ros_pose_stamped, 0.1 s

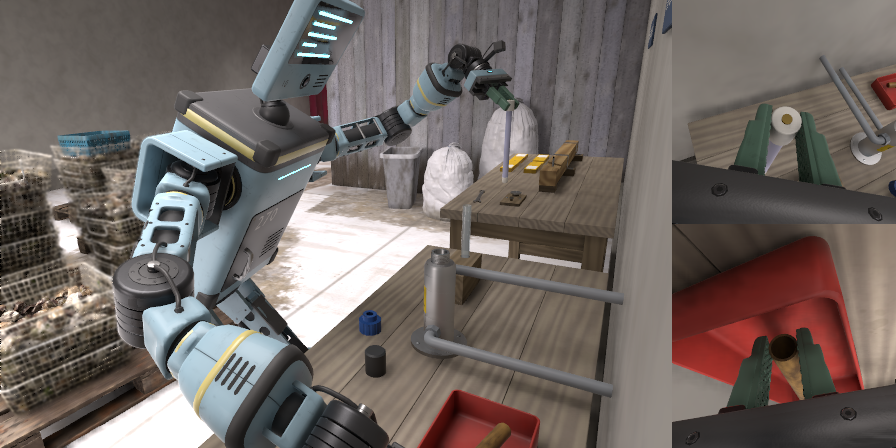R 580 -521 49, 28 46 -84, -91 42 -8, 22. L 629 331 477, 61 -54 -58, -67 -75 -1, 21. Base. Camera 659 -931 566, -37 88 -31, 93 37 -5
right_pose: {position: {x: 0.5804, y: -0.5213, z: 0.0488}, orientation: {x: -0.527, y: 0.801, z: 0.119, w: 0.255}}
right_gripper: {position: 0.0222}
left_pose: {position: {x: 0.6288, y: 0.3311, z: 0.4766}, orientation: {x: 0.828, y: -0.319, z: 0.432, w: 0.159}}
left_gripper: {position: 0.0214}
base: {forward: 0.0000, left: 0.0000, turn_left: 0.000}

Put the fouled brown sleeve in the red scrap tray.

right_pose: {position: {x: 0.5805, y: -0.5214, z: 0.0308}, orientation: {x: -0.531, y: 0.799, z: 0.120, w: 0.255}}
right_gripper: {position: 0.0164}
left_pose: {position: {x: 0.6288, y: 0.3313, z: 0.4769}, orientation: {x: 0.828, y: -0.319, z: 0.432, w: 0.159}}
left_gripper: {position: 0.0159}
base: {forward: 0.0001, left: 0.0000, turn_left: 0.000}
